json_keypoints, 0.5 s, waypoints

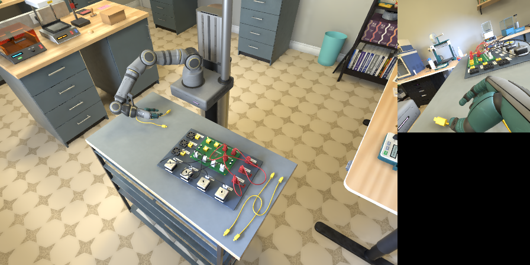R 419 55 903, -89 20 -41, 22 98 0, 15, tips 12 20 104, 13 59 106, 5 37 62. Base. Camera 1007 849 1758, -51 -45 -73, -62 78 -5
{"arm": {"points": [525.5, 31.8, 952.2, 415.1, 38.5, 902.6, 422.6, 72.4, 902.6], "thumb": [12.3, 20.4, 104.0], "index": [13.0, 58.7, 105.6], "middle": [5.2, 36.7, 62.2]}, "base": [0.0, 0.0, 0.000]}

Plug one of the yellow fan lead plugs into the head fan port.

{"arm": {"points": [476.8, 42.8, 938.7, 369.7, 48.2, 882.2, 377.0, 82.1, 882.2], "thumb": [12.2, 20.3, 104.0], "index": [12.3, 58.6, 104.9], "middle": [5.2, 36.7, 62.3]}, "base": [0.0, -0.1, 0.000]}
